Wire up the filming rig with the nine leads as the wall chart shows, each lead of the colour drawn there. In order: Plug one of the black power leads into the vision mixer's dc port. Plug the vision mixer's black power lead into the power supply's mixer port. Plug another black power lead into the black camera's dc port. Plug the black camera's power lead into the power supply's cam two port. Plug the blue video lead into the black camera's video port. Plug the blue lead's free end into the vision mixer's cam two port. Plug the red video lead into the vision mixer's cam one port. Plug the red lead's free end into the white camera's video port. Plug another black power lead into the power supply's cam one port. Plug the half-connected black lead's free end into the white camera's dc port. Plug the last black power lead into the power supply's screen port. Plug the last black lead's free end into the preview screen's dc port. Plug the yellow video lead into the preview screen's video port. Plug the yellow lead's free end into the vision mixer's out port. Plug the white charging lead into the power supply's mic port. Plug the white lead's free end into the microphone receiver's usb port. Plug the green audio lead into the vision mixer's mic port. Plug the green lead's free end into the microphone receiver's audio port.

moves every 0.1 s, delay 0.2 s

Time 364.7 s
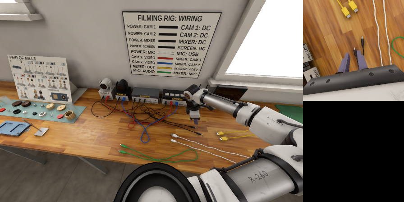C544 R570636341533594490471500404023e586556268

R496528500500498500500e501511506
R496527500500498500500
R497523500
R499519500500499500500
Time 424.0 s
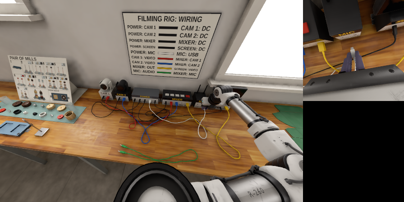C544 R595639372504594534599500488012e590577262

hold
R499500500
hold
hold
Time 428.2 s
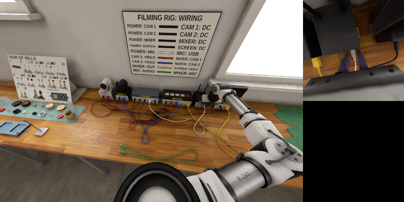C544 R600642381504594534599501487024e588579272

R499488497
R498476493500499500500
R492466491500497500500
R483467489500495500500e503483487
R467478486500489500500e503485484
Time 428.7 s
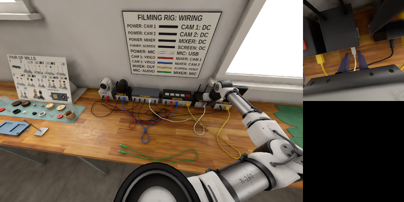C544 R600636379504594534599501488024e588577270

R453491482500485500500e504493481
R445501479499482501500e503499483
R444500479499482501500e503500484
R444503478499481500500e502502488
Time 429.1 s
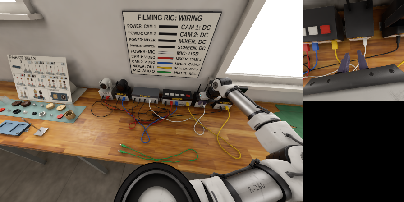C544 R585629373499594535600500503024e589572264

R444499479500481500500e502501489
R444501478499481501500e501500493
R444501478499481501500e501500495
R444501478499481500500e500500500
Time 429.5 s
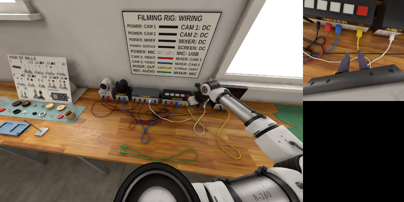C544 R563628365490594533596500529024e590572259

R444500479500481500500e500500502
R445500479500482501500
R445499479499482501500
R445500478499482500500
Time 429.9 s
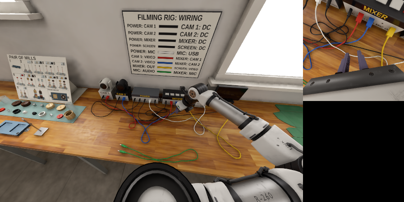C544 R541628357482594530585500552024e590571258

R444500478500481500500e497500517
R444500478500481501500e495498521
R445500478499481501500e494498525
R446500478499482500500e492498529
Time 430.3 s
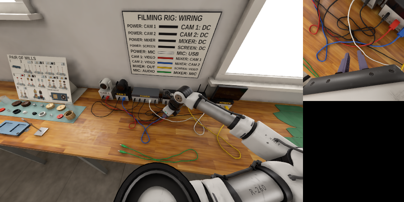C544 R518628348475594524569500572024e590572263

R446499478500482500500e490498532
R445499478500482500500e488499536
R445499478500481501500e486500538
R446500478500481500500
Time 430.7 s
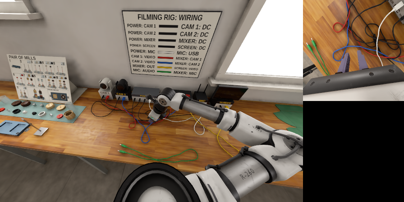C544 R496627339470594517549500587024e587570274

R447500478500482500500
R450499480500483500500
R456499482500485501500e473499538
R467499487500489501500e479498528
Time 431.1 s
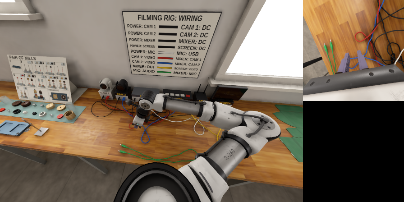C544 R474627330467594509525500597024e579570291

R479500492500493500500e487498518
R491500497
R497500499
hold
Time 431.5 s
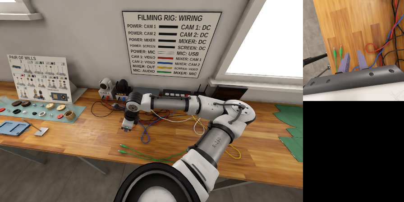C544 R462627326466594504511500599024e570570304

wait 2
B495500500
B483500500
B466500500
B453500500
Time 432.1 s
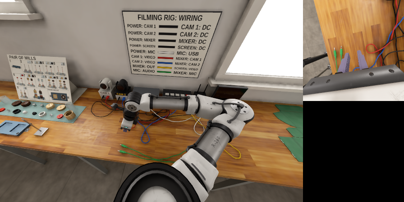C544 R462627325466594504511500599024e570569304

B449500500
B457500500
B473501500
hold
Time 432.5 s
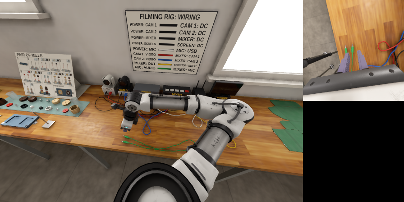C544 R462627326466594504511500599024e570570305

hold
hold
hold
hold
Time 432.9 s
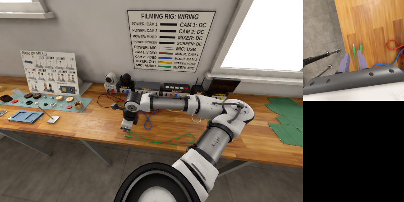C544 R462627326466594504512500599024e570570304

hold
hold
R501509500
R501516499
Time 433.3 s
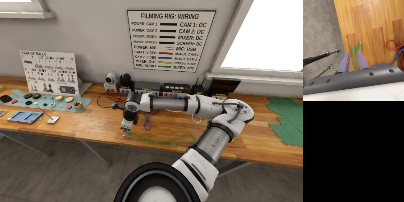C544 R462627326466594504511500599024e570570304

R501519499
R500516499
R500510499
hold
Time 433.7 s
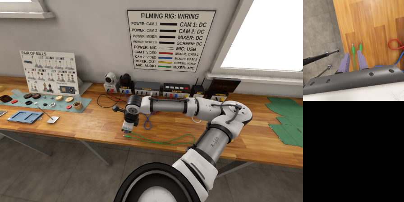C544 R462632325466594504511500599024e570572304

hold
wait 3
R500500501
hold
R500500501
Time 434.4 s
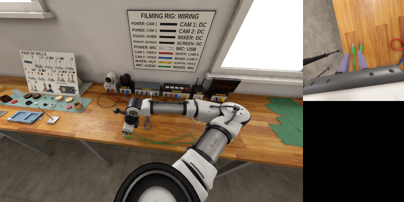C544 R462634325466594504511500599024e570574304

hold
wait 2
R498510499500504500500
R496520498500507500500
R494527498500508500500
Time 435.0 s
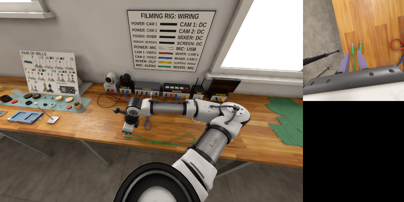C544 R462634325466594504512500599024e570574304

R495527498500507500500
R497524499500505500500e497509504
R499519499
R500516500
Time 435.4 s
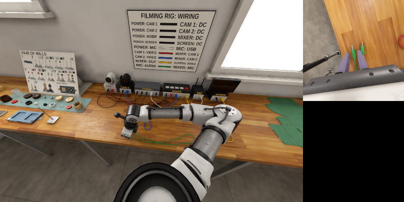C544 R460645324467594507522500598024e568579306

R500513500
R500508501
hold
hold
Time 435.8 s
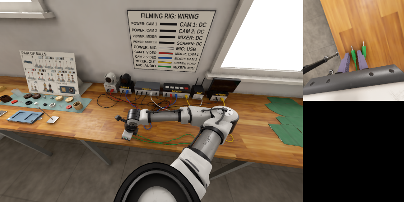C544 R460650325467594508523500597024e567581307

R502504500
R503503500
R504504500
R504506500
hold
